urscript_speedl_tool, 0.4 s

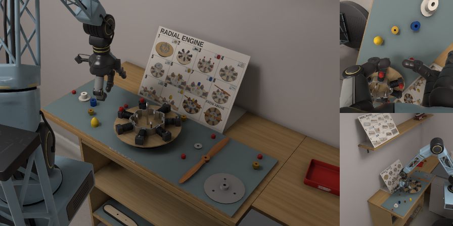R -230 833 1266, 0 100 -1, 22 1 98, 27, tips 0 -26 158, 30 125 157, 0 24 160, -30 124 157. Base. Camera 1844, 1 59 81, 100 -1 0

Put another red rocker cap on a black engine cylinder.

speedl(in_tool([0.212, 0.128, 0.058, -0.01, -0.01, 0.44]), a=5)
rq_move(211)
set_thumb([0.000, 0.000, 0.000])
set_index([0.000, 0.000, 0.000])
set_middle([0.000, 0.000, 0.000])
set_ring([0.000, 0.000, 0.000])
set_base([0.000, 0.000, 0.000])
